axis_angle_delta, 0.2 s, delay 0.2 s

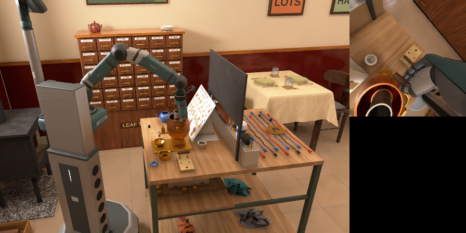R 263 -528 248, 52 31 -80, -69 -41 -60, 13, tips 15 33 124, 20 61 125, 4 62 125. Base. Camera -1167 -1005 974, 85 31 -43, 34 -94 -1

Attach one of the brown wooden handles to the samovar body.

position: 0.0 0.0 -1.1; gripper: 0.0; thumb: 0.2 1.7 -0.6; index: 0.0 -1.3 -0.5; middle: 0.0 -0.5 -0.2
base: 0.0 0.0 0.0
